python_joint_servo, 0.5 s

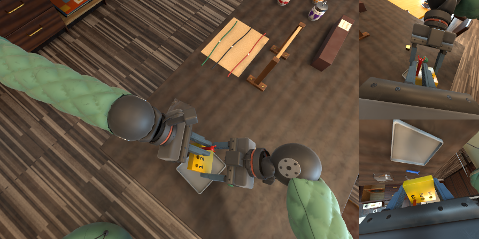R joints 87 35 -85 93 129 -76 111, 760 0 121, -39 59 -71, -84 -55 0, 69. L joints 91 48 -87 118 76 -41 20, 767 29 172, 44 -67 -60, -83 -55 0, 15. Torso joints 494. Camera 634 28 642, 28 20 -94, 70 -71 6
right.servo_j([1.523, 0.615, -1.476, 1.626, 2.249, -1.327, 1.929])
right.gripper.move(0.069)
left.servo_j([1.591, 0.845, -1.515, 2.062, 1.325, -0.723, 0.355])
left.gripper.move(0.015)
torso.move(0.494)

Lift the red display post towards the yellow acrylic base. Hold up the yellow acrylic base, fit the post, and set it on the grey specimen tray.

right.servo_j([1.521, 0.617, -1.473, 1.626, 2.252, -1.325, 1.927])
right.gripper.move(0.060)
left.servo_j([1.598, 0.853, -1.514, 2.066, 1.343, -0.734, 0.345])
left.gripper.move(0.028)
